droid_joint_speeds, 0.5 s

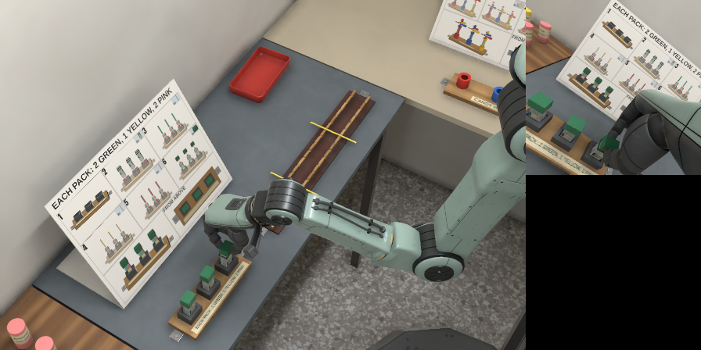R joints -23 7 116 -18 -88 26, 574 157 97, 2 1 -100, 99 -14 2, 7, tips 16 37 148, 22 72 150, 8 54 76, -13 51 67. Torso joints 676. Base. Camera 132 928 1449, 26 -57 -78, -90 -43 1

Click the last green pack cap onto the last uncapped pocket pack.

[0.00, 0.04, 0.07, 0.00, -0.10, -0.03, 1.00, 0.000, 0.000, 0.000, 0.000, 0.000, 0.000, 0.000, 0.000, 0.000, 0.000, 0.000, 0.000, 0.000, 0.000, 0.000, 0.000]
